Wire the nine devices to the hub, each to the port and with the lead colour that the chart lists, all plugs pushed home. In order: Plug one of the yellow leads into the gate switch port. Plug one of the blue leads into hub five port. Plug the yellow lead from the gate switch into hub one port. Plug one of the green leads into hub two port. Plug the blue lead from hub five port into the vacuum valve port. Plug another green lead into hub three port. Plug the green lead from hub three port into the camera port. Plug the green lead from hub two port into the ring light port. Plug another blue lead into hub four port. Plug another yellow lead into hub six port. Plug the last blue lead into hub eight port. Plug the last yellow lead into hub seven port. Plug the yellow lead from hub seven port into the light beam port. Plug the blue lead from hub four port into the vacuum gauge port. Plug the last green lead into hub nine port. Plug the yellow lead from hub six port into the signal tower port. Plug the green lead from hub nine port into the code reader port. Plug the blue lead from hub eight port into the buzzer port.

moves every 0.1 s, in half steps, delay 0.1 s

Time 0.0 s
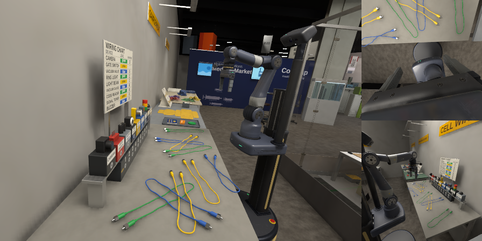C515 R572522544501600500476500597110e652469572

hold
B501503499
B503510496
B506519493
B509528490
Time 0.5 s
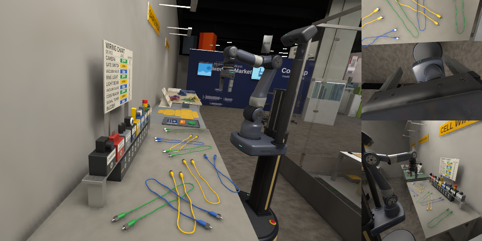C515 R571522542501600500477501597110e652469570

B512537486
R499500496 B515544483
B517551480
B519557478
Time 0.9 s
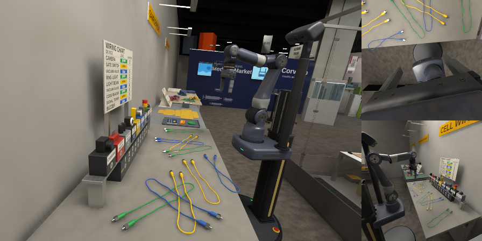C515 R569522528501600500481500598110e651469554

B520562477
B521564476
R500500500 B521564476
B521563476
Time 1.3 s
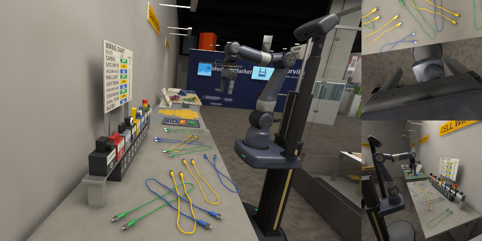C515 R563522505501600500489500599110e647469527

B521561477
B520559478
B518555479
B516549481
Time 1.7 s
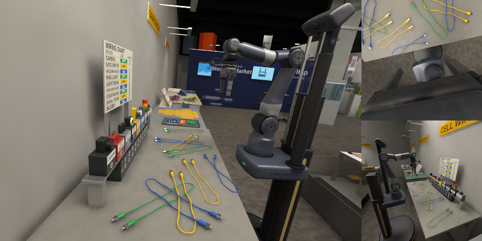C515 R556522483501600500495500600110e641469499

B514542484
B511534487
B508525490
B505516494
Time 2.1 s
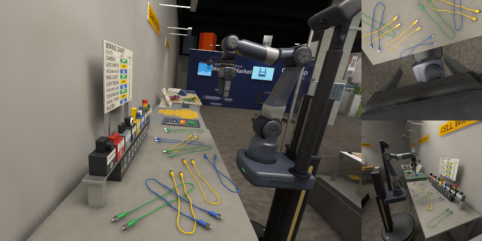C515 R551522470501600500500500600110e636469479

hold
hold
hold
hold
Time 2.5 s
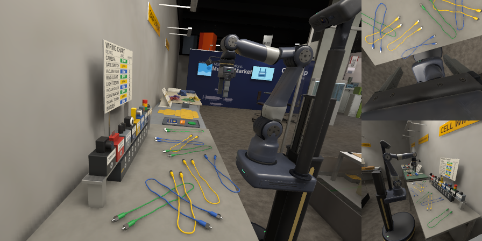C515 R550522468501600500501500600110e635469475

hold
hold
hold
R482500520500500504460
R460500542501500510460
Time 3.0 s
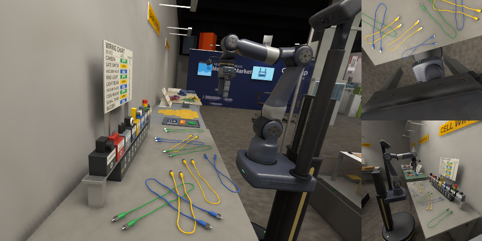C515 R550522468501600500501500600110e635469475

R442502562500500516460
R431500573500500518460
R428500578502500520460
R427500576502500520460
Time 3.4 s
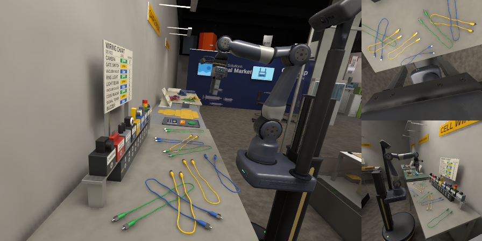C515 R538522480491600499501501600078e629468473

R440500564502500516461
R455500549501500512500
R475500527501500508500
hold
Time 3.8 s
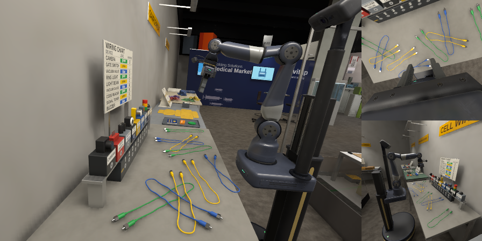C515 R525523493479598499501501600042e621468473

hold
hold
hold
E500499
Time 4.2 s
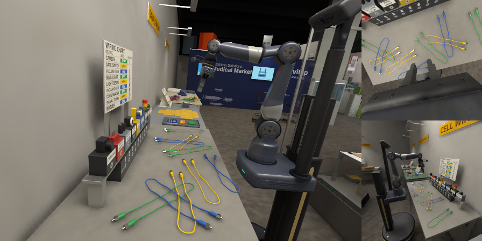C515 R524523494478597500501500600030e620468473

E499491
E499481
E499479
hold
hold
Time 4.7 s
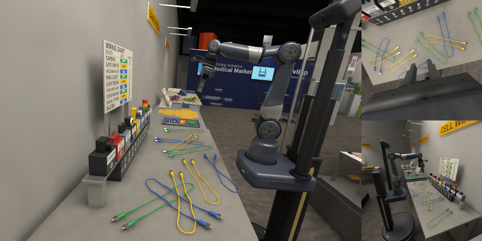C515 R524523494478597500501500600030e620468473

hold
hold
hold
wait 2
R495520487500512502500
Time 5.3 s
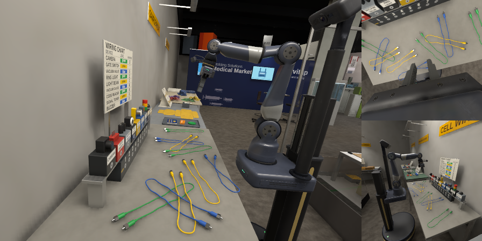C515 R524523494478597500501500600030e620468473

R489542469501524506500
R485562451501536508500
R482574440501544510500
R479586432503552510500
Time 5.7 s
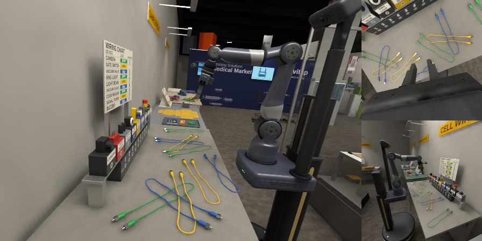C515 R522531488475597504517500599030e621468473

R476594428503556510500
R476596428503556510500
R476594428503556510500
R478596426505558510500
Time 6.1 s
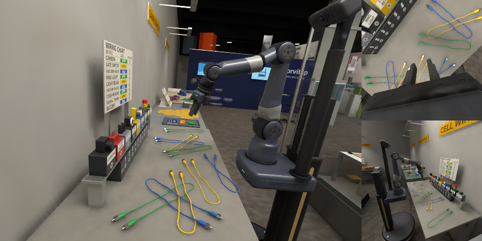C515 R517554470473594521560499580030e613468473

R478596428507556509500
R478596430507556507500
R480596430507556505500
R483596431507556505500
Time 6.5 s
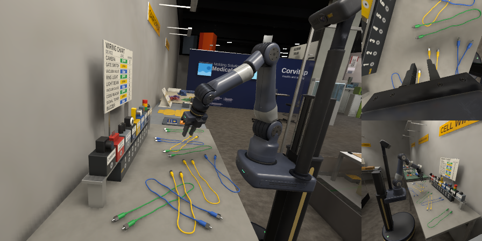C515 R512575454481591537587499548030e591472463

R485598431509556505500
R485592437508552503500
R486584447506544503500
R493570469504532502500
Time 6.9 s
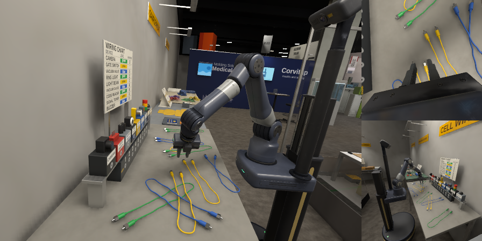C515 R509596439496587548599499510030e569486446

R497552488502520500500
R500528500
hold
hold
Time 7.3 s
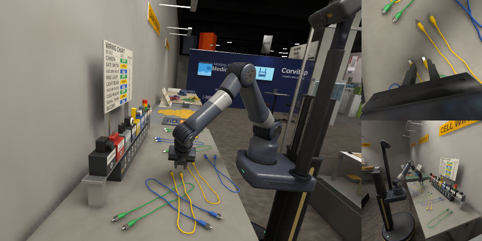C515 R508606437502586550600500497030e560496440

hold
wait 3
R502496504
hold
R500498502
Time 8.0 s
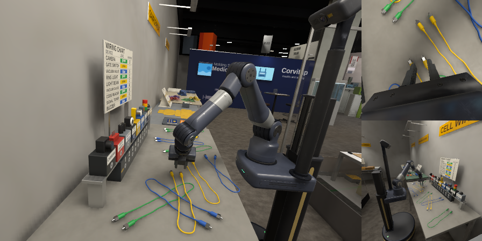C515 R508606437501587550600500498030e560496440

hold
hold
R508506501500488502493
R514514499500476502500
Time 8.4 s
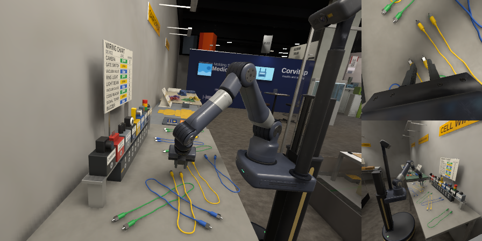C515 R508606437501587550600500498030e560496440

R514520499500476500500
R510526499500482500500
R506528499
R502524500
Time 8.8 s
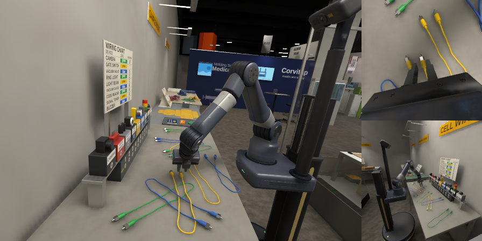C515 R510610436493586550599500514023e562495438

R500520502
R500516504
R502510502
R502508502
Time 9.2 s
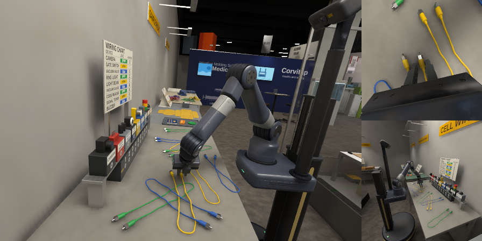C515 R510615436493586550599500514023e560498437

R502508502
R500508502
R500504502
hold
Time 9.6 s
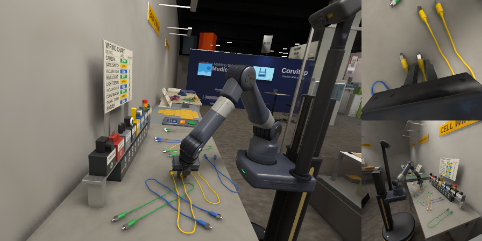C515 R510617436493586550599500514023e559499436

R502498502500498500477
hold
hold
hold
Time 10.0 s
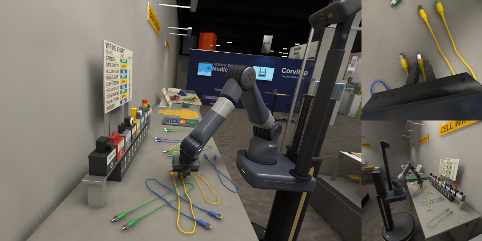C515 R510618436492586550599500515017e559499436

hold
hold
hold
hold
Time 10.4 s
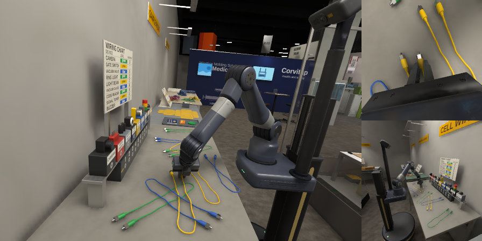C515 R510618436492586550599500515012e559499436

hold
hold
hold
hold
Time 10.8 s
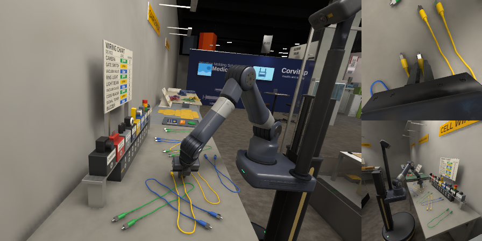C515 R510618436492586550599500515012e559499436

hold
R500476502
R496450500498496500500
R481436496500480500500
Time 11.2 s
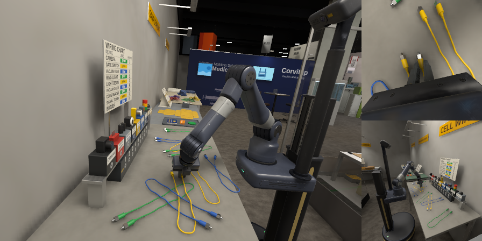C515 R510617436492586550599500515012e560498437

R463432490502462500500
R442440480502444500500
R427452474500430500500
R423460472500426502500
